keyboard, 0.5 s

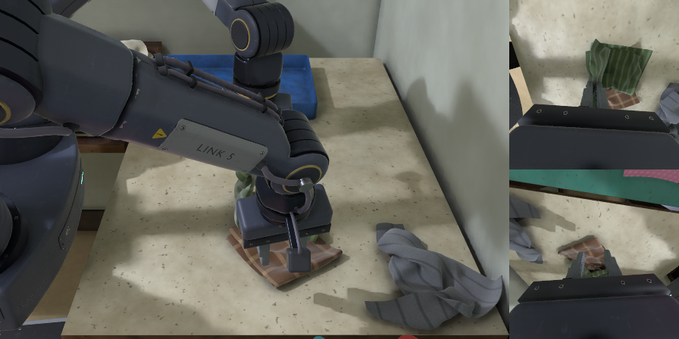R 36 522 521, 0 96 30, -98 7 -21, 36. L -11 491 694, -9 100 0, 100 9 -2, 4. Base. Camera 611, 0 59 81, 100 0 0

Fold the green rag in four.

R> a1 s1 L> d4 r1 s1 j1 x1
